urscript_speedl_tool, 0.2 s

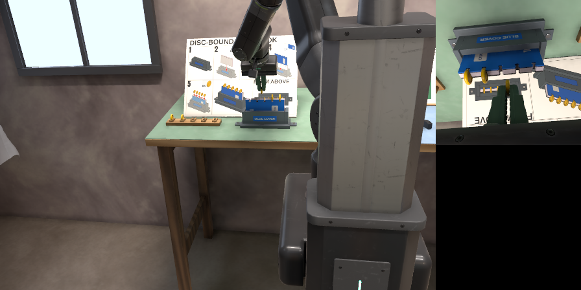R 117 411 1314, 10 88 47, -98 0 21, 4. Base. Camera 551, -3 42 90, 100 7 0

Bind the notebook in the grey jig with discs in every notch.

speedl(in_tool([-0.002, -0.033, -0.001, 0.00, 0.00, 0.00]), a=5)
rq_move(255)
set_base([0.000, 0.000, 0.00])
